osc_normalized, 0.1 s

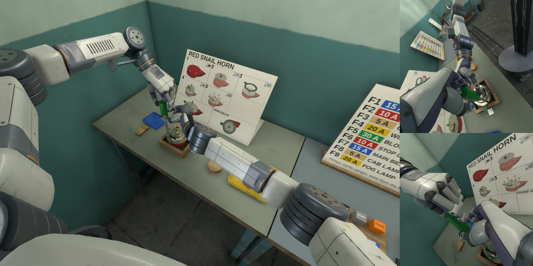R 552 367 164, -5 95 -31, 100 5 0, 10, tips 16 29 124, 16 65 125, 6 44 63, -9 41 56, -21 41 51. L 553 371 205, 0 1 -100, 14 99 1, 24, tips 15 -20 124, 15 -74 126, 6 -43 74, -10 -40 66, -22 -39 60. Base. Head 24 48. Camera 122 33 645, 61 27 -74, 41 -91 0

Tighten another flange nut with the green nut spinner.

[0.000, 0.000, 0.000, 0.000, 0.000, 0.000, 1.00, 0.000, 0.000, 0.000, 0.000, 0.000, 0.000, 0.000, 0.000, 0.000, 0.000, 0.000, 0.000, 0.000, 0.000, 0.000, 0.000, 0.000, 0.000, 0.002, -0.004, 0.309, 0.50, 0.000, 0.000, 0.000, 0.000, 0.000, 0.000, 0.000, 0.000, 0.000, 0.000, 0.000, 0.000, 0.000, 0.000, 0.000, 0.000, 0.000, 0.000, 0.000, 0.000]
